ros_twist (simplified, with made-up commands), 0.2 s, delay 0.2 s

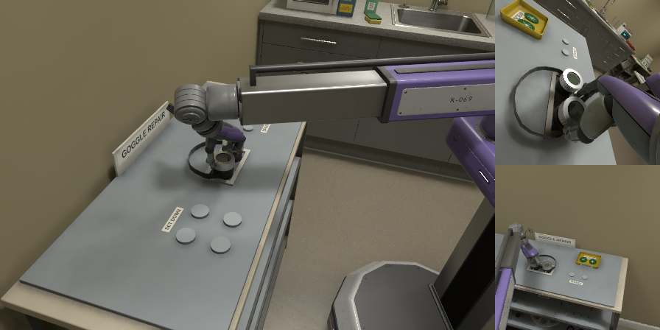R 734 -23 902, 0 0 -100, -68 -74 0, 55, tips 14 12 122, 25 82 123, 7 83 122, -8 29 64, -18 31 56. Base. Camera 686 752 1467, -2 -80 -60, -100 -2 5

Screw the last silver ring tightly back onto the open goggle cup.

twist: {linear: {x: -0.001, y: 0.000, z: 0.010}, angular: {x: 0.01, y: 0.03, z: 1.30}}
gripper: {position: 0.065}
thumb: {thumb_x: 0.001, thumb_y: -0.032, thumb_z: 0.001}
index: {index_x: -0.005, index_y: 0.027, index_z: 0.000}
middle: {middle_x: 0.000, middle_y: 0.033, middle_z: 0.000}
ring: {ring_x: -0.003, ring_y: 0.000, ring_z: 0.015}
little: {little_x: -0.004, little_y: 0.000, little_z: 0.011}
cmd_vel: {linear: {x: 0.000, y: 0.000}, angular: {z: 0.00}}
